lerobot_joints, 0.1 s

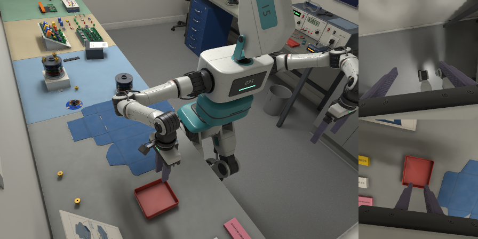R joints -42 84 66 105 -87 115 -81, 317 -520 155, 0 1 -100, -100 -3 0, 35. L joints 122 29 -103 82 -63 97 -129, 490 155 235, 0 0 -100, 0 -100 0, 128. Torso joints 298. Base. Camera 783 -825 948, -59 44 -68, 50 86 11
{"right_j1.pos": -41.6, "right_j2.pos": 83.8, "right_j3.pos": 66.4, "right_j4.pos": 105.0, "right_j5.pos": -87.5, "right_j6.pos": 114.8, "right_j7.pos": -81.4, "right_grip.pos": 27, "left_j1.pos": 122.1, "left_j2.pos": 29.1, "left_j3.pos": -103.4, "left_j4.pos": 81.7, "left_j5.pos": -62.8, "left_j6.pos": 96.9, "left_j7.pos": -129.0, "left_grip.pos": 100, "t1.pos": 298.3, "forward.pos": 0.0, "left.pos": 0.0, "turn_left.pos": 0.0}

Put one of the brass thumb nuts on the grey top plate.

{"right_j1.pos": -54.6, "right_j2.pos": 81.6, "right_j3.pos": 79.6, "right_j4.pos": 100.5, "right_j5.pos": -90.3, "right_j6.pos": 115.2, "right_j7.pos": -88.3, "right_grip.pos": 27, "left_j1.pos": 122.1, "left_j2.pos": 29.1, "left_j3.pos": -103.4, "left_j4.pos": 81.8, "left_j5.pos": -62.9, "left_j6.pos": 96.9, "left_j7.pos": -128.9, "left_grip.pos": 100, "t1.pos": 298.6, "forward.pos": 0.0, "left.pos": 0.0, "turn_left.pos": 0.0}
